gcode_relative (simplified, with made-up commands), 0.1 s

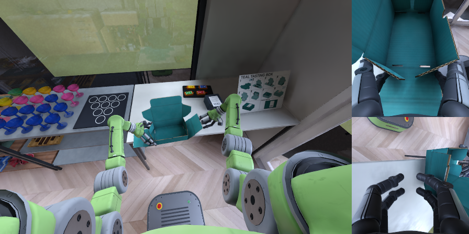R 553 -249 816, -3 61 -79, -5 79 61, 25, tips 18 -21 147, 18 21 147, -18 21 147, -18 -21 146. L 531 100 789, 6 -68 -73, -100 -7 -2, 126, tips 18 86 142, 18 -87 141, -18 -53 148, -18 66 146. Base. Head -7 52. Camera 103 -10 1501, 62 -7 -78, -12 -99 0

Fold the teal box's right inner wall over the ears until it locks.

T1 G91 G1 X-1.1 Y13.9 Z6.6 A0.0 B0.0 C0.0 S25.8
